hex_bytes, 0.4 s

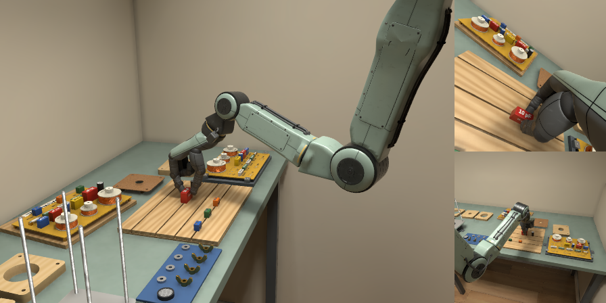R -111 458 1118, 0 100 0, -92 0 39, 4, tips 19 40 148, 21 72 150, 8 53 79, -13 50 71. Camera 503, 0 30 95, 100 1 0

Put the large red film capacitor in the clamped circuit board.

7F17FA6CC800800800FFF80080080080080080080180E7E580080B7E8
